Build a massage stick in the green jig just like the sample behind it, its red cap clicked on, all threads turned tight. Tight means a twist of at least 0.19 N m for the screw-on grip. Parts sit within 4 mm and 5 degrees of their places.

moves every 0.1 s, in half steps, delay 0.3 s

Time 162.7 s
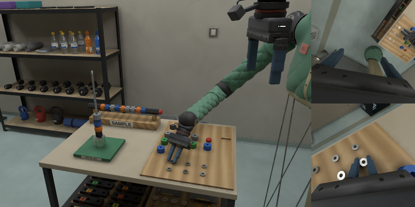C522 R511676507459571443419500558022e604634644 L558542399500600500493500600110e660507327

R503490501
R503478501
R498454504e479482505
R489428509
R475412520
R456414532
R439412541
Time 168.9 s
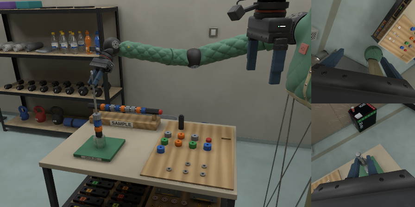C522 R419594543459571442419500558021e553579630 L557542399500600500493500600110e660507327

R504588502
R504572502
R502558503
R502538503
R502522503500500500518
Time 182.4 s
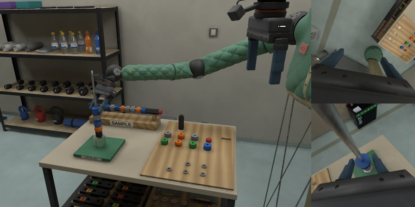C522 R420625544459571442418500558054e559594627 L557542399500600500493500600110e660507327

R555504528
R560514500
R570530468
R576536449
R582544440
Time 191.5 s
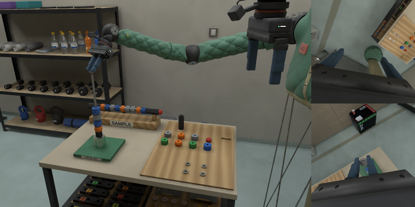C522 R420575544459571442419500558021e551574629 L557542399500600500493500600110e660507327

R501606502
R502606503
R505604504e509550474
R506592501e507546471
R506580501e504536471
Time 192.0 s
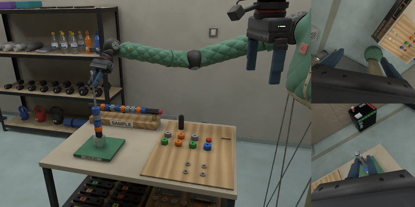C522 R419595544459571442419500558021e554581629 L557542399500600500493500600110e660507327

R502560503
R502540503
R502526503500500500518
R502508503
hold
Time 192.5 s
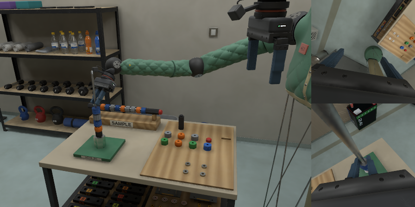C522 R420617544459571442419500558021e558592627 L558542399500600500493500600110e660507327

hold
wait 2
R509496513
R518494524
R533494543
R549494551500498500520
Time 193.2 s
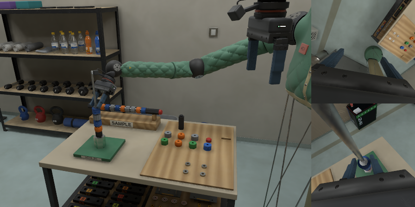C522 R420619544459571442419500558039e558594627 L558542399500600500493500600110e660507327

R565506546500496500500
R576518526498494501500
R587536507500492500500
R594544497500490500500
R598548492499488498500
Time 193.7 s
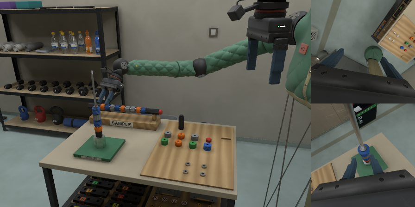C522 R429619553459571442418500557047e566596639 L558542399500600500493500600110e660507327

R601550492499488498500
R598548492500490500500e549538527
R596548493500490500500
R600548491499488498500
R599546493497488499500
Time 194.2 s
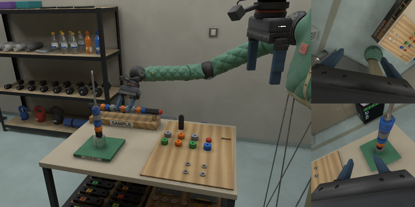C522 R454631552465571439414500550059e581604653 L558542399500600500493500600110e660507327

R601550492498488501500
R599550493500490500500
R601548492500490500500
R599548493499488498500
R599550493499488498500
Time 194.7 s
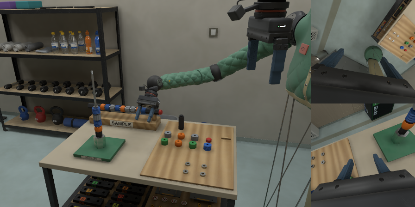C522 R479644550470571436409500542059e596611663 L558542399500600500493500600110e660507327

R595548494500490500500
R594546492500490500500
R585540494500490500500
R572534495499492498500
R554524498499494498500
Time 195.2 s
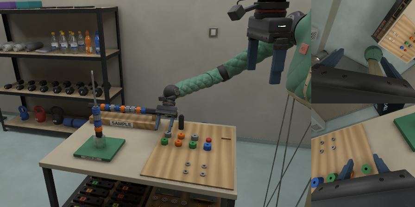C522 R505657548476571433406500533059e610614671 L558542399500600500493500600110e660507327

R536516500500496500500
R522508500
R512504499500498500500
hold
hold
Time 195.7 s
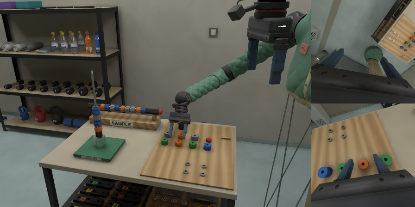C522 R521666546481571432404500527059e619616675 L558542399500600500493500600110e660507327

hold
R501506502
R501518502
R503532501
R502536503
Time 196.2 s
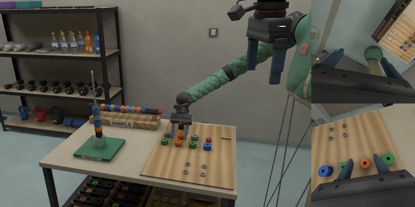C522 R523667546481571432404500527059e619616675 L557542399500600500493500600110e660507327

R502530503
R501518502
hold
hold
R502498503500500500467
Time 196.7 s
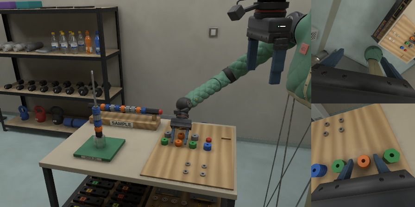C522 R523675546481571432404500526059e620618673 L557542399500600500493500600110e660507327

hold
hold
hold
R503496501
R503486501
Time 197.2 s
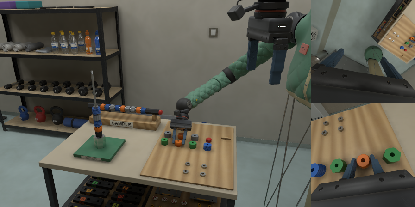C522 R523675546481571432404500526038e621619673 L558542399500600500493500600110e660507327

R501468502
R492442503500502500500
R482420505
R461410510500504500500
R442410510500506500500
